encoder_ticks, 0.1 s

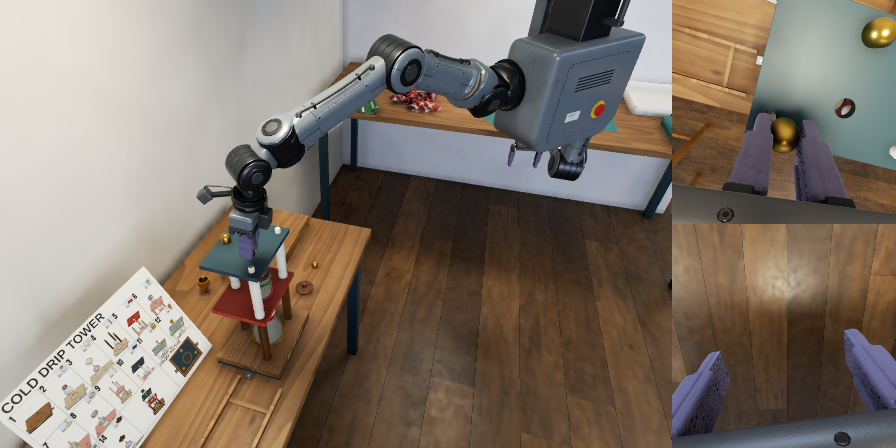R joints -6 -11 38 107 -38 -98 34, 329 -379 791, 0 1 -100, 58 82 0, 94. L joints 19 120 -106 54 2 59 -46, -31 913 1130, 9 10 -99, 77 -64 0, 22. Torso joints 486. Base. Camera -756 1069 1763, 70 -36 -62, -46 -89 -1
1981,1924,2478,3267,1614,937,2437,94,2262,3416,840,2664,2076,2722,1524,22,486,0,0,2048

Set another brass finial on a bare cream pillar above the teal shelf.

1980,1924,2476,3267,1615,938,2439,94,2287,3401,811,2646,2079,2720,1517,11,486,0,0,2048
